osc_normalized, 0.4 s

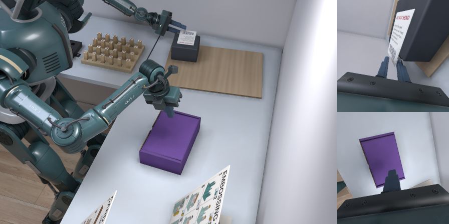R 553 -64 206, 24 19 -95, 97 -8 23, 0. L 410 600 88, 92 21 -32, -32 -7 -95, 22. Base. Camera 812 -980 1170, -20 68 -71, 95 30 2

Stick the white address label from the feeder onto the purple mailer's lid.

[0.000, 0.000, 0.000, 0.000, 0.000, 0.000, 1.00, 0.000, 0.000, 0.000, 0.000, 0.000, 0.000, 0.99, 0.000, 0.000, 0.000]
